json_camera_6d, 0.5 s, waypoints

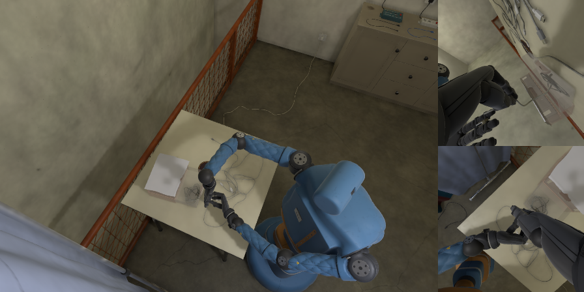R 10 284 1426, 73 52 44, -63 27 73, 27, tips 58 103 74, 33 143 97, 6 152 104, -22 148 93. L -59 297 1562, -96 -21 18, -27 82 -51, 0, tips 14 -42 123, 24 -49 124, 6 -49 125, -13 -49 122. Camera 2377, 3 -52 -85
{"right": {"position": [0.010, 0.284, 1.426], "rotation": [-0.261, 0.810, -0.525, -0.632, 0.268, 0.727], "gripper": 0.027, "thumb": [0.058, 0.103, 0.074], "index": [0.033, 0.143, 0.097], "middle": [0.006, 0.152, 0.104], "ring": [-0.022, 0.148, 0.093]}, "left": {"position": [-0.059, 0.297, 1.562], "rotation": [0.041, 0.540, 0.841, -0.272, 0.815, -0.511], "gripper": 0.000, "thumb": [0.014, -0.042, 0.123], "index": [0.024, -0.049, 0.124], "middle": [0.006, -0.049, 0.125], "ring": [-0.013, -0.049, 0.122]}}

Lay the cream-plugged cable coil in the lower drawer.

{"right": {"position": [0.008, 0.278, 1.418], "rotation": [-0.265, 0.817, -0.512, -0.649, 0.241, 0.721], "gripper": 0.029, "thumb": [0.058, 0.103, 0.074], "index": [0.033, 0.142, 0.097], "middle": [0.006, 0.154, 0.098], "ring": [-0.020, 0.141, 0.101]}, "left": {"position": [-0.060, 0.305, 1.567], "rotation": [0.053, 0.545, 0.836, -0.265, 0.815, -0.515], "gripper": 0.000, "thumb": [0.021, -0.076, 0.105], "index": [0.022, -0.029, 0.114], "middle": [0.006, -0.038, 0.119], "ring": [-0.012, -0.048, 0.121]}}
